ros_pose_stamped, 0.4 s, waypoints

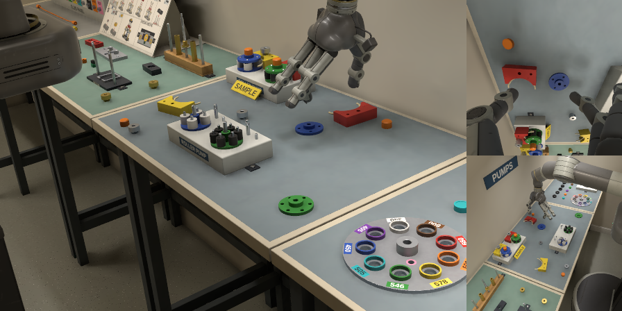R 683 -76 96, 0 22 -98, -100 4 1, 100, tips 0 -63 176, 30 124 157, 0 61 178, -30 125 157. Base. Camera -175 -1113 602, 45 78 -44, 84 -54 -10
pose: {position: {x: 0.6833, y: -0.0759, z: 0.0961}, orientation: {x: -0.688, y: 0.718, z: 0.080, w: 0.075}}
gripper: {position: 0.1001}
thumb: {thumb_x: 0.0000, thumb_y: -0.0626, thumb_z: 0.1758}
index: {index_x: 0.0303, index_y: 0.1242, index_z: 0.1572}
middle: {middle_x: 0.0000, middle_y: 0.0608, middle_z: 0.1782}
ring: {ring_x: -0.0303, ring_y: 0.1250, ring_z: 0.1568}
base: {forward: 0.0000, left: 0.0000, turn_left: 0.000}

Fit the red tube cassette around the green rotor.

pose: {position: {x: 0.7311, y: -0.0856, z: 0.0903}, orientation: {x: -0.675, y: 0.720, z: 0.113, w: 0.117}}
gripper: {position: 0.0999}
thumb: {thumb_x: 0.0000, thumb_y: -0.0630, thumb_z: 0.1757}
index: {index_x: 0.0303, index_y: 0.1240, index_z: 0.1575}
middle: {middle_x: 0.0000, middle_y: 0.0604, middle_z: 0.1782}
ring: {ring_x: -0.0303, ring_y: 0.1251, ring_z: 0.1568}
base: {forward: 0.0002, left: 0.0000, turn_left: -0.001}
